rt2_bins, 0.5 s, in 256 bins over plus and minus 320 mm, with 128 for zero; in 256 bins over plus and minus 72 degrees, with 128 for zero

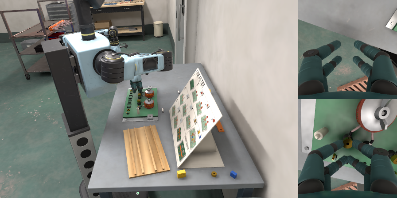R 311 122 45, 0 0 -100, -13 -99 0, 13, tips 18 -14 130, 19 15 131, -19 5 128, -19 -5 127. L 299 403 149, 0 0 -100, -16 -99 0, 25, tips 19 20 131, 19 -20 131, -19 -20 131, -19 20 131. Base. Camera -151 -980 713, 38 76 -53, 88 -47 -6

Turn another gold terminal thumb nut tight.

0 128 129 128 128 129 110 254 128 129 127 128 126 126 128 127 126 128 130 126 128 128 128 128 128 128 199 128 128 128 128 128 128 128 128 128 128 128 128 128 128 128
